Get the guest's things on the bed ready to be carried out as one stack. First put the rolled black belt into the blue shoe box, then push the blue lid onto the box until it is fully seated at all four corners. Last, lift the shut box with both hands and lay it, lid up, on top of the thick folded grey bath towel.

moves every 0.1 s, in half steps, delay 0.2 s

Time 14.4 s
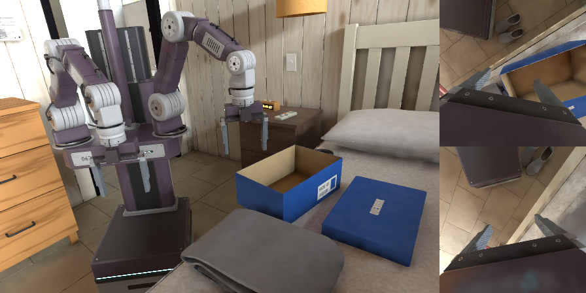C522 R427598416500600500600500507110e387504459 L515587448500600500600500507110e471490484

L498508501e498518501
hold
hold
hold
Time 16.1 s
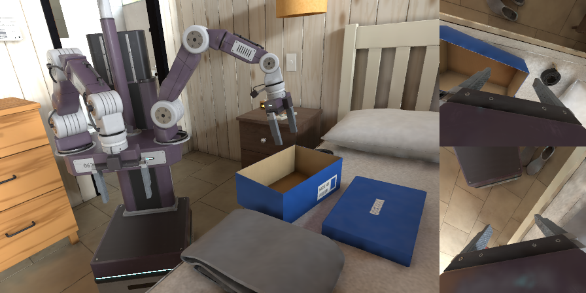C522 R427601416500600500600500507110e387508459 L561589483524597492556493583110e487500497

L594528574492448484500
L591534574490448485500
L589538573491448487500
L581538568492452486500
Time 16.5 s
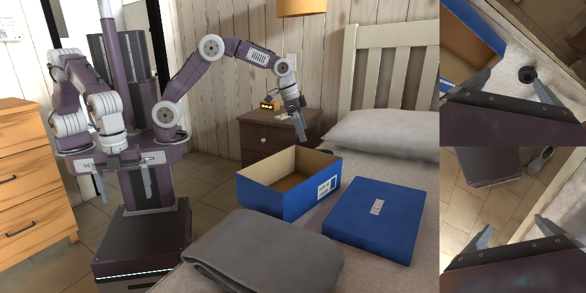C522 R427601416500600500600500507110e387508459 L581594498534594497520496598110e499510502

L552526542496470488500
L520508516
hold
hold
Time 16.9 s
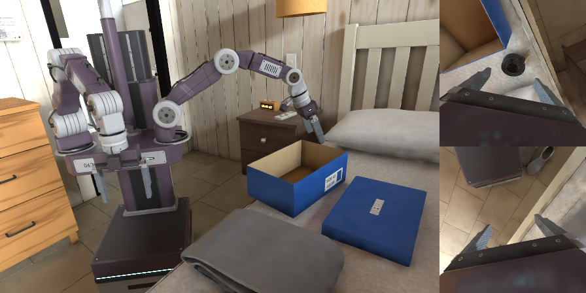C522 R427601416500600500600500507110e387508459 L595601509540592503493500600110e506519505

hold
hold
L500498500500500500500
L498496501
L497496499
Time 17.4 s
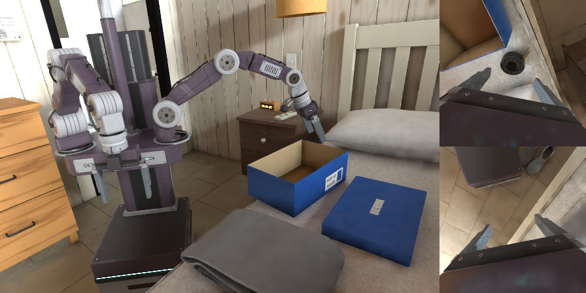C522 R427601416500600500600500507110e387508459 L595601509541591503493500600110e506519505

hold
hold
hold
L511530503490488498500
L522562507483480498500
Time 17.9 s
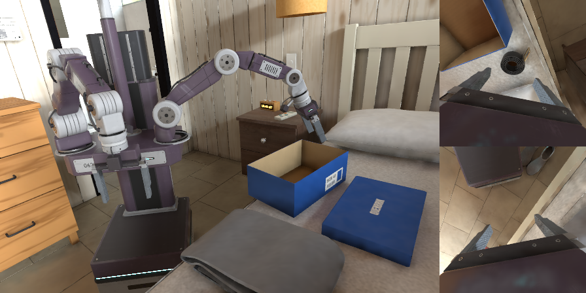C522 R427601416500600500600500507110e387508459 L595600509541591503493500600110e506519505

L524576507487484498500
L521568505495494498500
L516552500
L512540501
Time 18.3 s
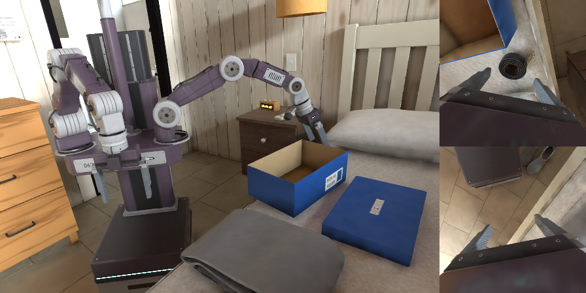C522 R427601416500600500600500507110e387508459 L599613510541591500483508598110e512529507

L509534500
L509530500
L504516500
L500504500
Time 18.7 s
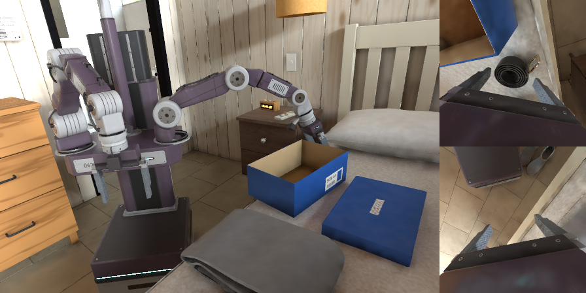C522 R427601416500600500600500507110e387508459 L602622510541591499483508598110e515536507

hold
hold
L500498500500498500460
L498498501500498500460
